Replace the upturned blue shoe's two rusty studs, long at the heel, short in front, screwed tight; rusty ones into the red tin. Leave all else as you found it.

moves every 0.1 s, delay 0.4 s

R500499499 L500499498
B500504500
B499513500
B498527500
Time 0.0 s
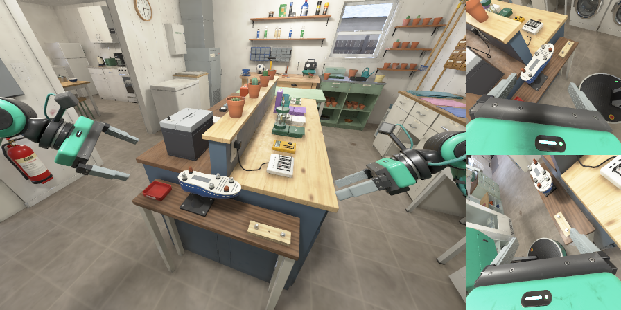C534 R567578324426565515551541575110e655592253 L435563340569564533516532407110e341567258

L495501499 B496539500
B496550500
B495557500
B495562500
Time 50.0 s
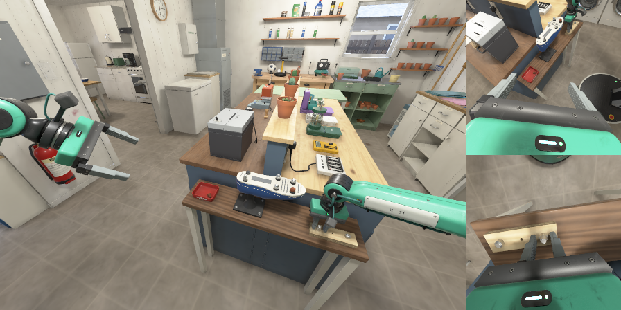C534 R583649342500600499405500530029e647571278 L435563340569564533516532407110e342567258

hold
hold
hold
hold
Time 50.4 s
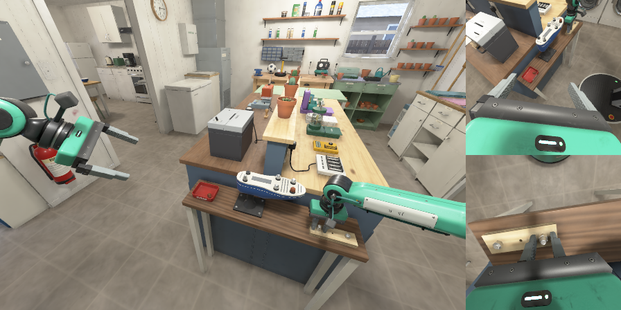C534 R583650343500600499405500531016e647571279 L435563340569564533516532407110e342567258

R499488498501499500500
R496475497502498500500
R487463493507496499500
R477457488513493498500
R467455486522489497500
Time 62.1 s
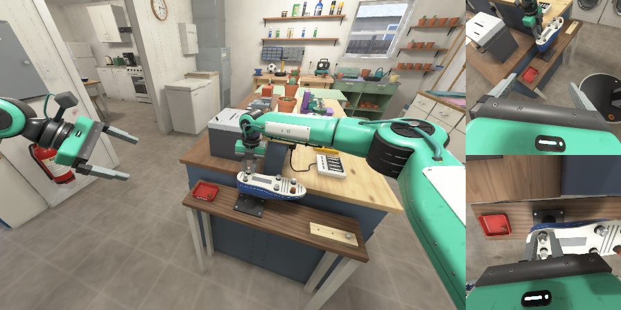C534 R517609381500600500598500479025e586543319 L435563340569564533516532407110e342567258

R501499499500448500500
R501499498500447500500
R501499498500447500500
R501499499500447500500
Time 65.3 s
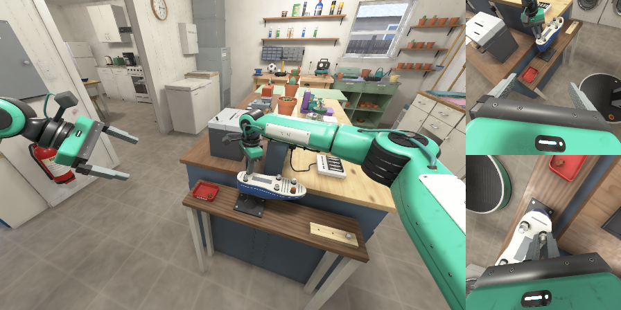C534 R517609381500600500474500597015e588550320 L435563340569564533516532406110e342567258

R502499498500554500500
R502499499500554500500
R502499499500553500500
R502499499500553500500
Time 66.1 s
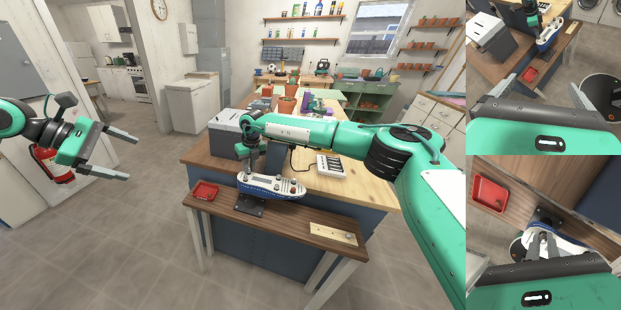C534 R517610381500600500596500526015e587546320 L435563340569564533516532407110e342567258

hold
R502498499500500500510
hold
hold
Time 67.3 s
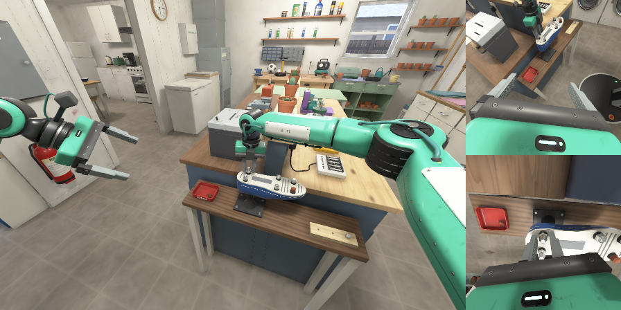C534 R517610381500600500600500510025e587545319 L435562340569564533516532407110e342567258

R501499499500447500500
R501499499500447500500
R501499498500447500500
R501500498500447500500
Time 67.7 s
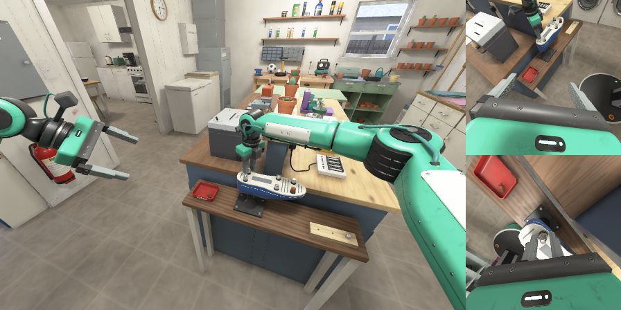C534 R517609381500600500564500577025e587547320 L435562340569564533516532407110e342567258

R501499499500447500500e497502501
R501499499500447500500
R500499499500447500500
R501500498500448500500
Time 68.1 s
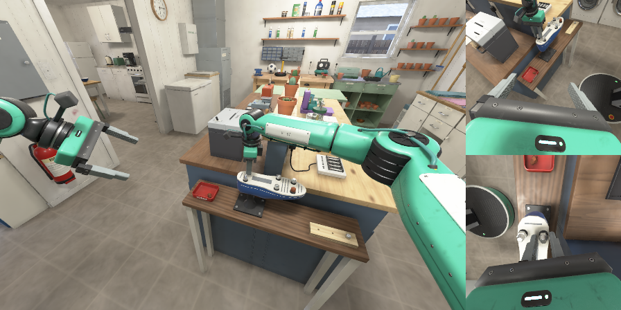C534 R517609381500600500491500600025e588550320 L435562340569564533516532407110e342567258

R501499498500447500500
R501499499500451500500
R501499499500469500500
R501499499500489500500
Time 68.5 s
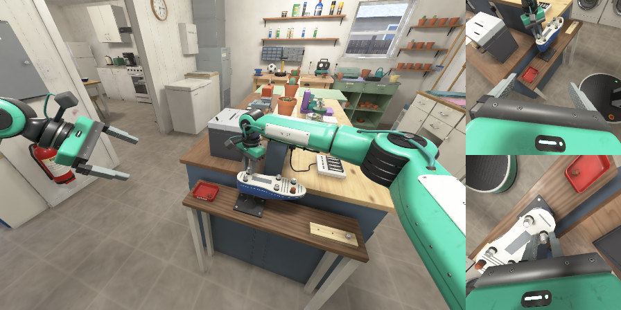C534 R517610381500600500423500564025e588551320 L435563340569564533516532407110e342567258

hold
R501499499500500500475
hold
R502499498
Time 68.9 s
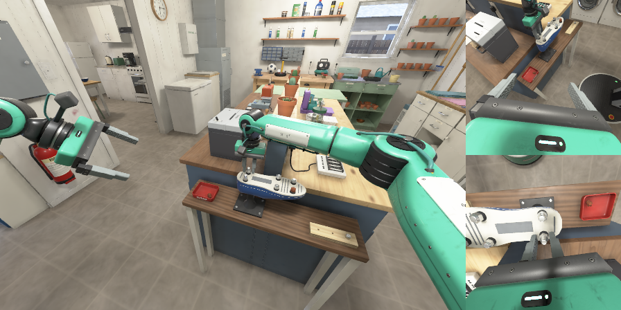C534 R517610381500600500402500522025e588552320 L435563340569564533516532407110e342567258

hold
R502499498500504500500
R502499498500522500500
R502499498500542500500
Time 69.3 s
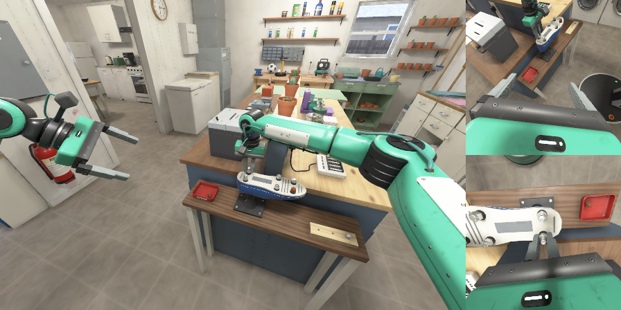C534 R517610381500600500402500521015e588552320 L435563340569564533516532407110e342567258

R502499498500551500500
R502499498500553500500e496495501
R502499498500554500500
R502499498500554500500
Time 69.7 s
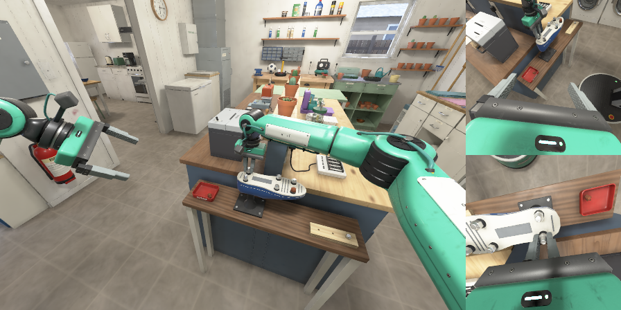C534 R517610381500600500414500550015e588552320 L435563340569564533516532406110e342567257

R502499498500553500500
R502499498500553500500
R502499498500554500500
R502499498500554500500
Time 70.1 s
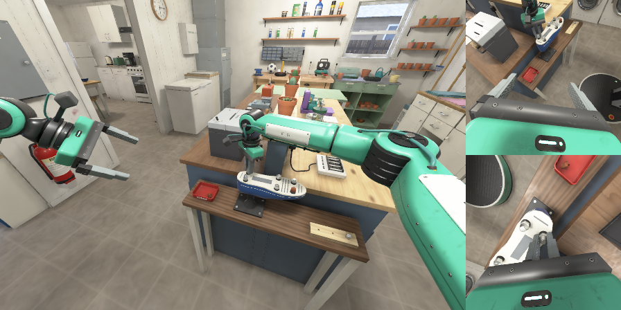C534 R517610381500600500465500594015e588550320 L435563340569564533516532407110e342567258

R502499498500554500500e496493500
R502499498500554500500
R502499499500554500500
R502499499500554500500
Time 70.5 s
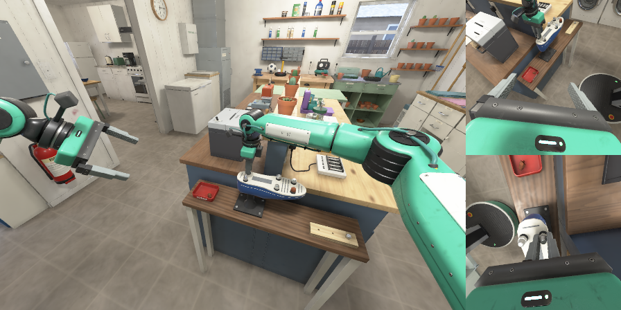C534 R517610381500600500550500587015e588548320 L435563340569564533516532407110e342567258

R502499499500554500500
R502499499500550500510
R502499499500532500500
hold
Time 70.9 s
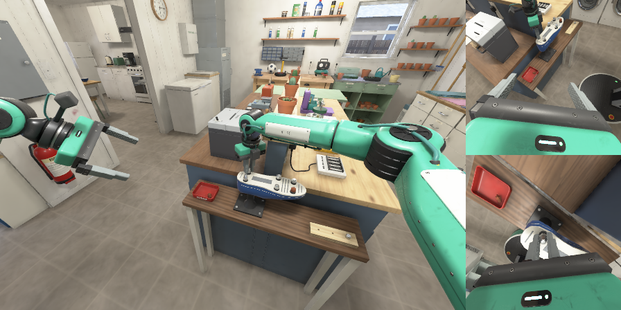C534 R517610381500600500594500535015e587546320 L435563340569564533516532407110e342567258

R501499498500502500500
R500499498500497500500
R500499499500478500500
R501499499500459500500
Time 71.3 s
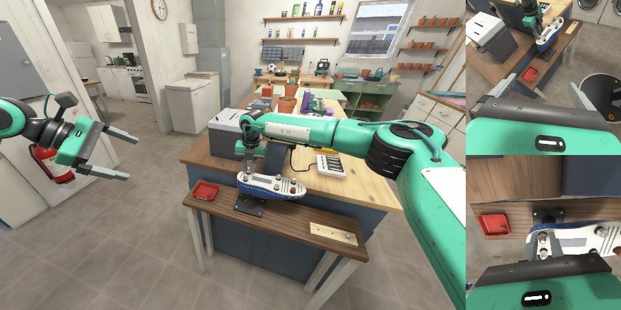C534 R517610382500600500598500479025e587544319 L435563340569564533516532407110e342567258

R501499499500449500500
R501499499500447500500
R501499498500447500500
R501499498500447500500
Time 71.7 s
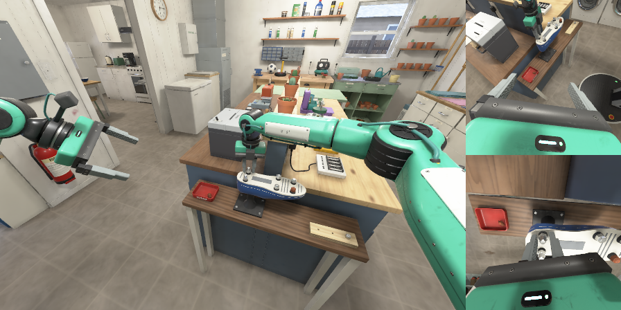C534 R517610381500600500600500509025e587545320 L435563340569564533516532407110e342567258

R501499499500447501500e500503500
R501499499500447501500
R501499499500448500500
R501500498500448500500
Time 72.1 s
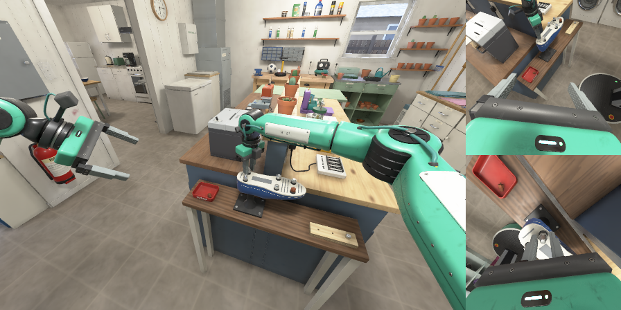C534 R517610381500600500564500577025e587548320 L435563340569564533516532407110e342567258

R501499499500447500500
R501499499500447500500
R501499499500447500500
R501499498500447500500
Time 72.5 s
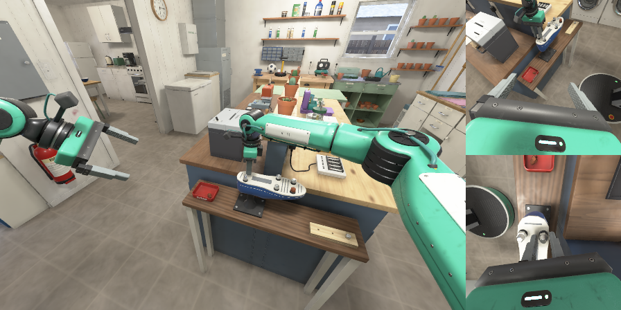C534 R517610381500600499491500600025e588550320 L435563340569564533516532407110e342567258

R501499499500447500500
R501499499500451500500
R500499499500469500500
hold
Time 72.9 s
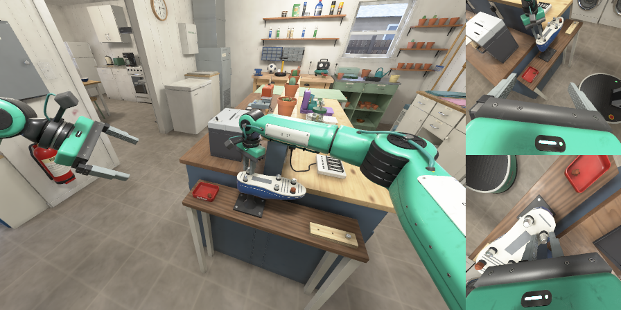C534 R517610381500600500423500564025e588552320 L435563340569564533516532407110e342567258

R501499498500498500500
R501499498500500500475
R501499499
hold
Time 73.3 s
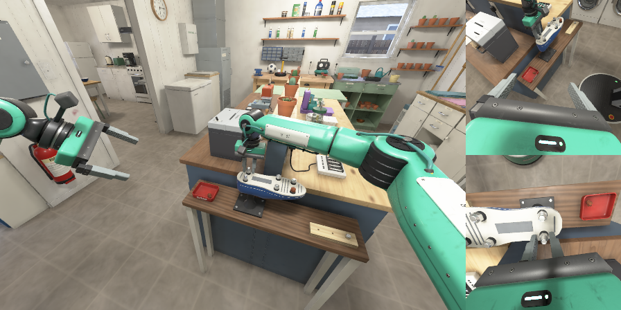C534 R517610381500600500402500522025e588553320 L435563340569564533516532407110e342567258

hold
R502499499500504500500
R502499499500522500500
R502499499500541500500e497494500
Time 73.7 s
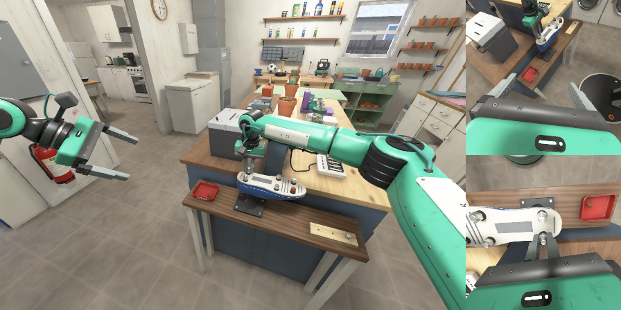C534 R517610381500600499402500521015e588553320 L435563340569564533516532407110e342566258

R502499499501551500500
R502499499501553500500
R502499499500554500500
R502499499500554500500
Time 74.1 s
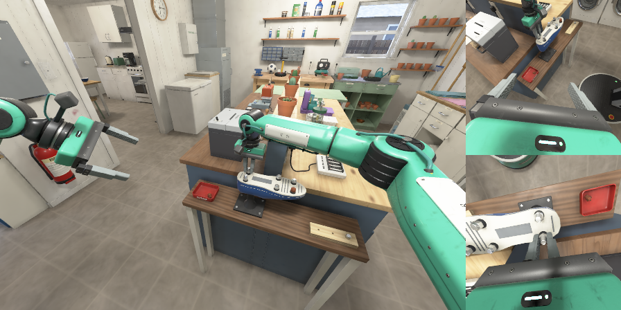C534 R517610381500600499413500550015e588552320 L435563340569564533516532407110e342567258

R502499499500554500500
R502499498500554500500
R502499498500553500500
R502499498500553500500
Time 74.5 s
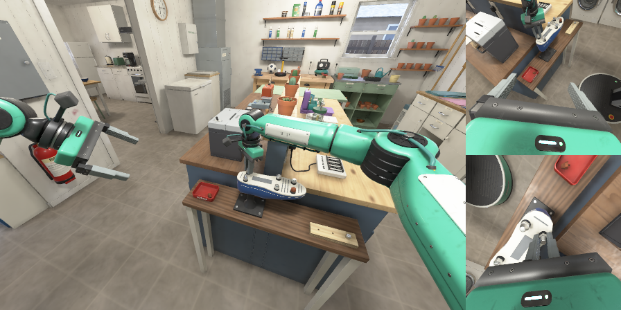C534 R517610381500600500474500597015e588550320 L435563340569564533516532407110e342567258

R502499498500554500500
R502499498500554500500
R502499498500554500500e496493500
R502499498500553500500
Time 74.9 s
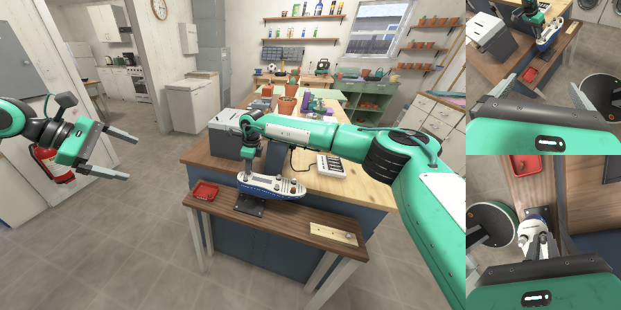C534 R517610381499600500550500587015e588548320 L435563340569564533516532406110e342567258

R502499498500553500500
R502499498500550500500
R502499498500532500500
hold
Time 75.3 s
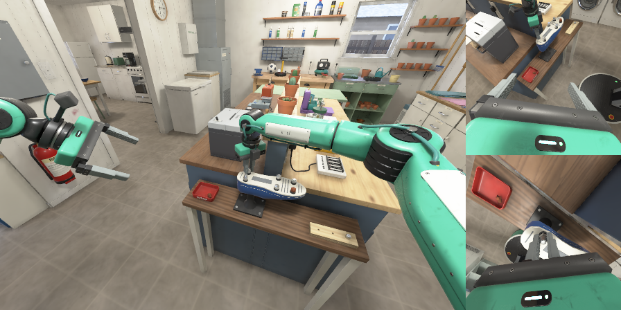C534 R517610381499600500596500526015e587546319 L435563340569564533516532407110e342566257

R502499498500503500500
hold
hold
R502499498500500500510
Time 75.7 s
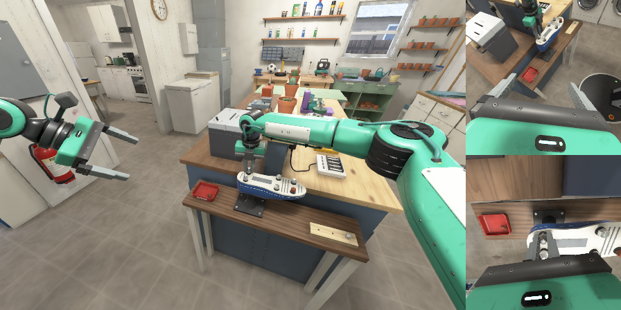C534 R517610381500600501598500479015e587544319 L435563340569564533516532407110e342566257

hold
hold
hold
R500499499500496500500
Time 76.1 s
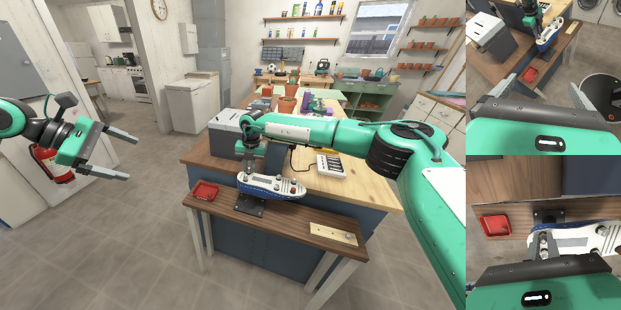C534 R517610381500600501598500479017e587544319 L435563340569564533516532407110e342567257

R500499499500478500500
R501499499500459500500
R501499499500450500500
R501499499500448500500
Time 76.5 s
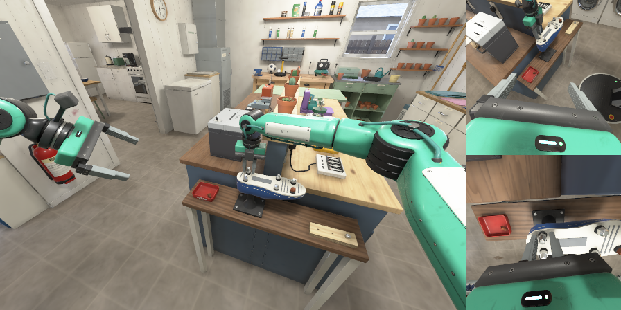C534 R517610381500600500598500481025e587544319 L435563340569564533516532407110e342567258

R501499498500447500500
R501499498500447500500
R501499499500447500500
R501499499500447500500e497503501
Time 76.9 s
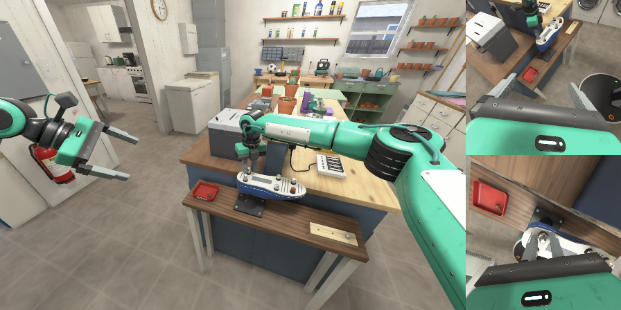C534 R517610382499600500589500546025e587547320 L435563340569564533516532407110e342567258

R501500498500447500500
R500499498500447500500
R501499499500447500500
R501499499500447500500
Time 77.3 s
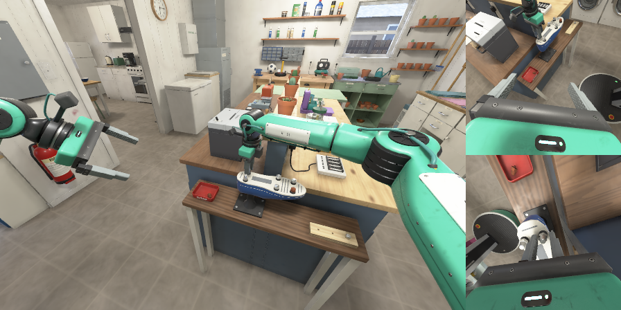C534 R517610381500600499529501596025e587549320 L435563340569564533516532407110e342567258

R501499499500447500500
R501499498500447500500
R501499499500447500500
R501499499500451500500
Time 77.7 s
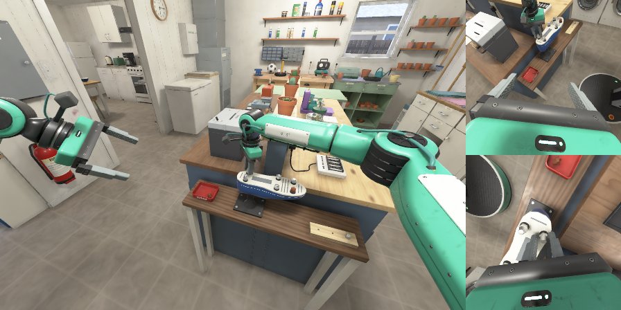C534 R517610381500600500453501588025e588551320 L435563340569564533516532407110e342567258

R501499499500469500500
hold
hold
R500499498500500500475
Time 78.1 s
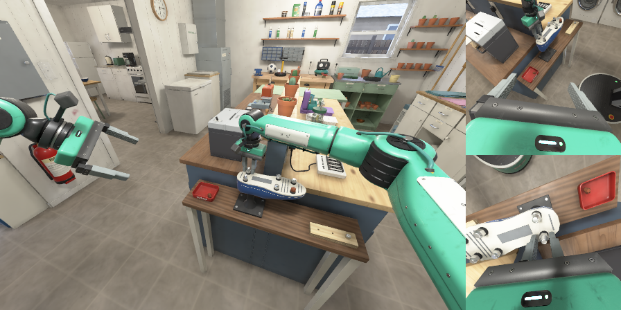C534 R517610381500600500405501531025e588552320 L435563340569564533516532407110e342567258

hold
R501499499
hold
R502499499500504500500
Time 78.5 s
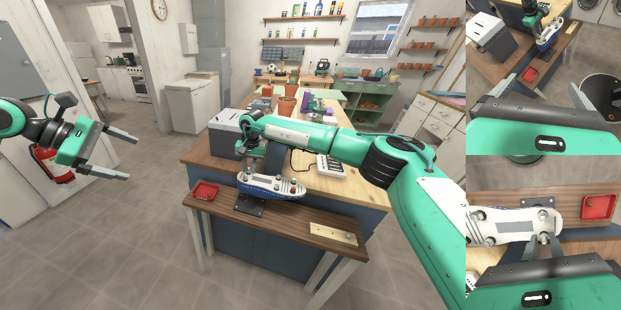C534 R517610381501600500402501521025e588553320 L435563340569564533516532407110e342567258

R502499499500522500500
R502499499500542500500e497494500
R502499499500552500500
R502499499501554500500
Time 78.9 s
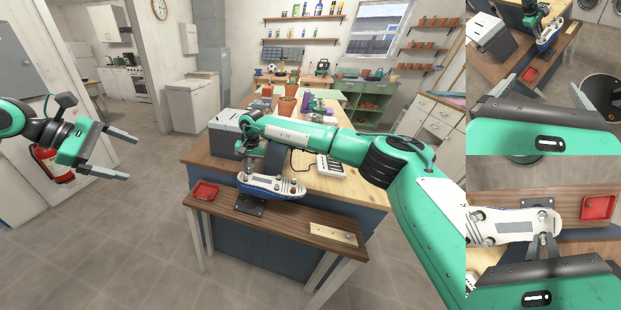C534 R517610381500600500403501523015e588553320 L435563340569564533516532407110e342567258

R502499499501554500500
R502499499500553500500
R502499499500553500500
R503499499501554500500
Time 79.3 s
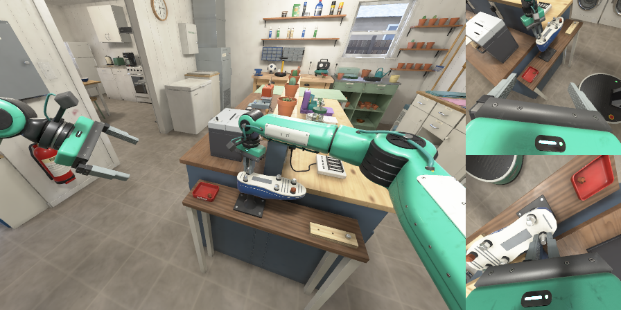C534 R517610381500600500439500579015e588551320 L435563340569564533516532407110e342567258

R503499498501554500500
R503499498500554500500
R503499498500554500500
R502499498500554500500
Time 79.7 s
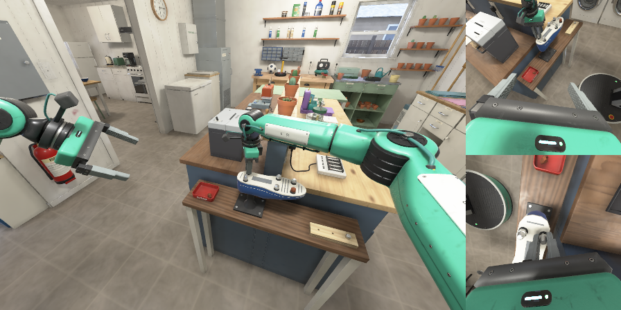C534 R517610381500600500513500599015e587549320 L435563340569564533516532407110e342567258

R502499498500554500500e496494500
R502499498500553500500
R502499498500553500500
R502499498500550500510
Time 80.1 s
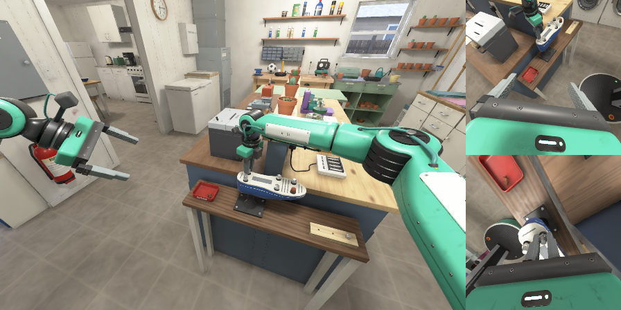C534 R517610381500600500579500561015e588548320 L435563340569564533516532406110e342567257

R502499498500532500500
R502499498500513500500
hold
R501499499500497500500
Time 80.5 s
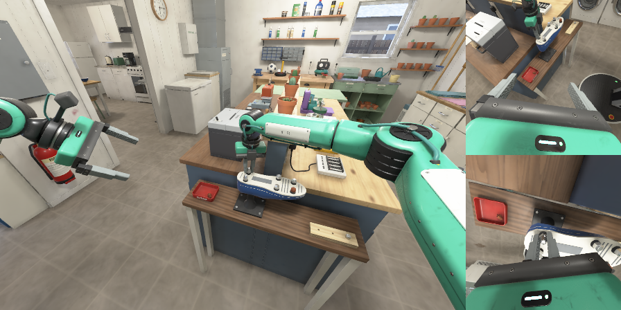C534 R517610382500600500600500498015e587546319 L435563340569564533516532407110e342566257

R500499499500478500500
R500499499500458500500
R501499499500449500500
R501499499500448500500
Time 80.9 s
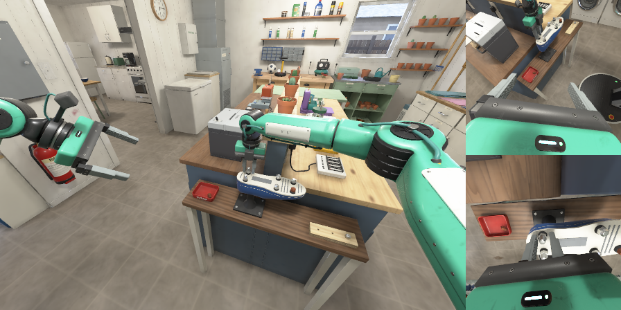C534 R517610381500600500598500480025e587545319 L435563340569564533516532407110e342567258

R501499498500447500500e498503501
R501499498500447500500
R501499499500447500500
R501500499500447500500
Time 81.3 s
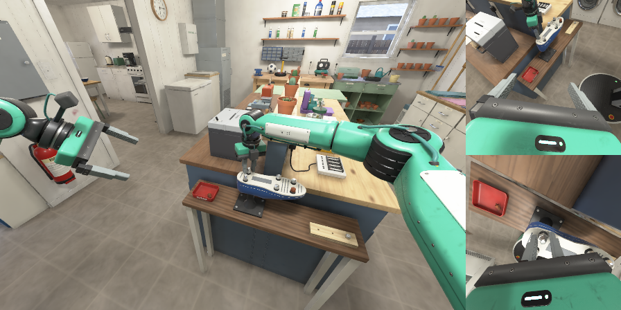C534 R517610382500600500589500546025e587547320 L435563340569564533516532407110e342567258

R501499499500447500500
R501499498500447500500
R501499498500447500500
R501499499500447500500
